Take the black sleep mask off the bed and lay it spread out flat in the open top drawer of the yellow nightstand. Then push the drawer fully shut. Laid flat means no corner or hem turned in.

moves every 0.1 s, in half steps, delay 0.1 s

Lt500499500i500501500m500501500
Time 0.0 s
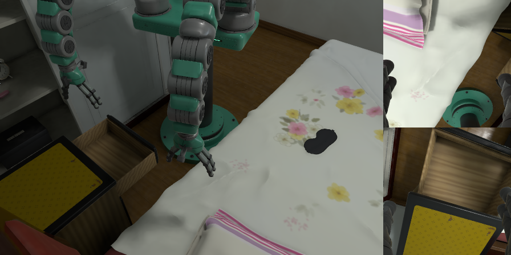C546 R383680470500600500594500465126t500425646i512574647m488574647e398561506 L489690395500600500406500535126t500575645i512426647m488426647e503578441

R488500498500502500500 L518502509500502500500t500494500i500506500m500506500
R468500495500504500500 L547504522500504500500t500488500i500512500m500512500
R452500494500506500500 L573504533500506500500t500488500i500512500m500512500
R442500494500508500500 L587506539500508500500t500490500i500511500m500511500
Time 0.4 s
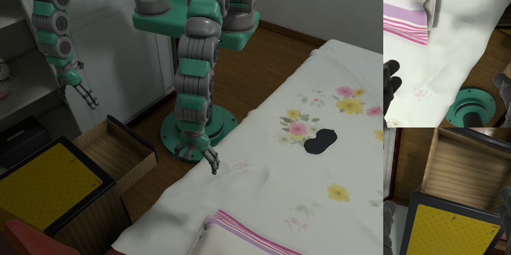C546 R377680469500600500593500463126t500425646i512574647m488574647e394562506 L498691399500600500407500537110t500564646i512437647m488437647e509575442

R436500494500510500500 L592506545500508500500t500493500i500511500m500511500
R434502494500510500500 L596504546500508500500t500495500i500511500m500511500
R432500492500510502500 L598508548502510500500t500495500i500511500m500511500
R432498492500510502500 L600508548502510498500t500494500i500511500m500511500
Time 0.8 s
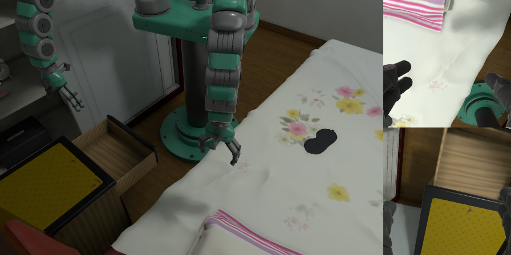C546 R363680467501600500590500456126t500425646i512574647m488574647e384566506 L518692409499600500410500544089t500556646i512450647m488450647e525571445

R436500494500510502500 L600506544500508498500t500493500i500511500m500511500
R438500492498508502500 L598508548502508498500t500492500i500511500m500511500
R444502494500508500500 L598508548502508500500t500491500i500512500m500512500
R450500494500506500500 L598508548500508500500t500491500i500511500m500511500
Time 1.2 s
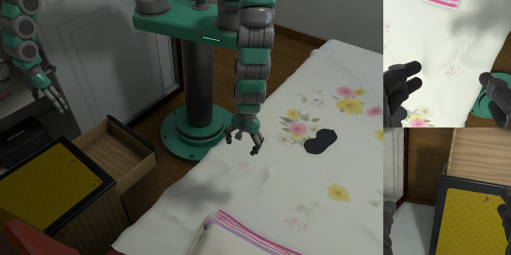C546 R350680466501600501587500450126t500425646i512574647m488574647e376570506 L539694419500600499413500549067t500547646i512463647m488463647e542568449

R458500494500506502500 L598510550502510498500t500491500i500505500m500505500
R466502497 L596510548500510498500t500491500i500504500m500504500
R478500497500504502500 L596512550500508500500t500489500
R490500498 L596512552502508500500t500496499i500506499m500506499
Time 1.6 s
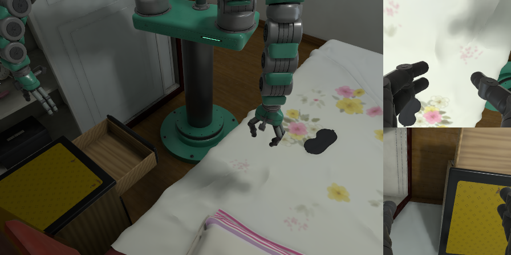C546 R342680465500600500585500447126t500425646i512574647m488574647e372573506 L560696430499600499416500555049t500536646i512470647m488470647e561568455

L596512550502510498500t500485496i500513497m500513497
L594514549500510498500t500498500i500501500m500501500
L594518553500512500500t500499501i500496501m500496501
L594518555500512500500
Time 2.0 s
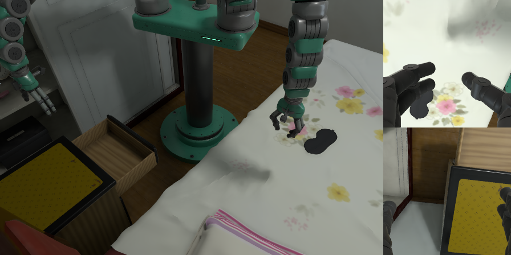C546 R342680465500600500585500447126t500425646i512574647m488574647e372573506 L581699441499600499421500561038t500529645i512474646m488474646e580570462

L594518555502512498500
L592520555502512498500i500499500m500499500
L590522553500512498500
L590524555500512498500
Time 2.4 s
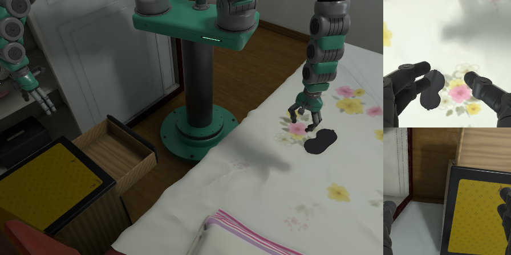C546 R342680465500600500585500447126t500425646i512574647m488574647e372573506 L601704453500600500427500568042t500530646i512471647m488471647e599573471

L588526557500514498500
L588526557500512500500
L588530557500512500500
L586536555500512498500
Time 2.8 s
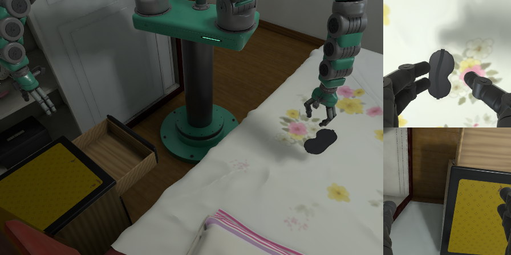C546 R342680465500600500585500447126t500425646i512574647m488574647e372573506 L620710465499600500434499575042t500530646i512471647m488471647e617579482

L576548553500510498500
L564558546
L553562538
L541562528
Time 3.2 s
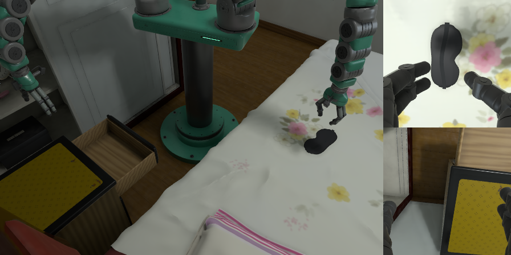C546 R342680465500600500585501447126t500425646i512574647m488574647e372573506 L635721476499600500437500578042t500530646i512471647m488471647e630590491

L531558519
L524548513
L512534510
hold
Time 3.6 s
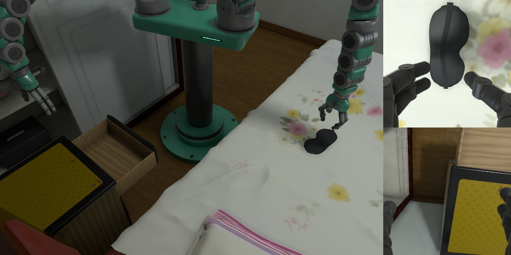C546 R342680465500600500585501447126t500425646i512574647m488574647e372573506 L640732479499600500437500578042t500530646i512471647m488471647e635600492

L500502500
hold
hold
L500512498
